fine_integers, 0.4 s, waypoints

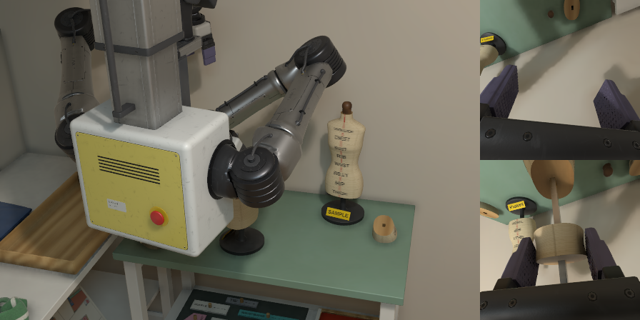R 374 5 288, 58 -6 -81, 10 99 0, 58. L 540 200 518, 9 -3 -100, 39 92 0, 94. Base. Camera -1025 -772 1126, 78 42 -46, 46 -89 -4
37362,491,28787,1295,25132,-405,5768,53964,20004,51789,6057,29860,-252,9400,0,0,0

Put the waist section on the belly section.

37581,436,21276,1298,24928,-413,5219,54008,19969,51801,6055,29850,-258,9400,6,4,0
